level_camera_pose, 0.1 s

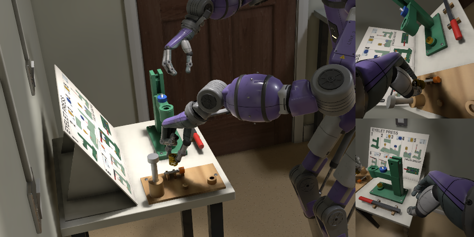R -44 740 1649, 11 88 -46, -97 0 -24, 30, tips 15 25 125, 21 69 125, 4 70 125, -12 70 122. L -71 813 1257, -27 92 -27, 69 -1 -72, 10, tips 15 -28 124, 15 -63 126, 6 -44 68, -10 -40 60. Base. Camera 904, -4 49 87, 100 7 0
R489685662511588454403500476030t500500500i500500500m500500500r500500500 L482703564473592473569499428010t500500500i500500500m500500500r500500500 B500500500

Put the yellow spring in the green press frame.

L481694574469590469569499428000t501491498i501509498m500500498r500500498
